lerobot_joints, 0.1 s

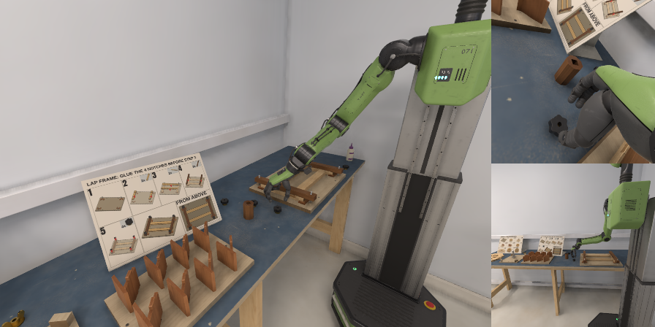R joints -7 32 88 -61 62, 416 -446 71, 0 0 -100, 61 -79 0, 49, tips 15 15 124, 24 78 125, 6 79 125, -10 40 66. Torso joints 898. Base. Camera 1120 -4 567, -70 -61 -37, -65 76 -3
{"j1.pos": -7.1, "j2.pos": 32.5, "j3.pos": 88.3, "j4.pos": -60.6, "j5.pos": 62.5, "grip.pos": 51, "thumb_x.pos": 14.8, "thumb_y.pos": 15.0, "thumb_z.pos": 124.1, "index_x.pos": 23.9, "index_y.pos": 78.5, "index_z.pos": 125.1, "middle_x.pos": 6.1, "middle_y.pos": 78.6, "middle_z.pos": 125.5, "ring_x.pos": -9.9, "ring_y.pos": 40.3, "ring_z.pos": 65.8, "t1.pos": 897.9, "forward.pos": 0.0, "left.pos": 0.0, "turn_left.pos": 0.0}

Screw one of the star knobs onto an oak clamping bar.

{"j1.pos": -7.1, "j2.pos": 32.4, "j3.pos": 88.1, "j4.pos": -60.4, "j5.pos": 62.4, "grip.pos": 51, "thumb_x.pos": 15.0, "thumb_y.pos": 14.7, "thumb_z.pos": 124.1, "index_x.pos": 23.9, "index_y.pos": 78.6, "index_z.pos": 125.1, "middle_x.pos": 6.0, "middle_y.pos": 78.6, "middle_z.pos": 125.4, "ring_x.pos": -9.9, "ring_y.pos": 40.3, "ring_z.pos": 65.0, "t1.pos": 897.9, "forward.pos": 0.1, "left.pos": 0.0, "turn_left.pos": 0.0}
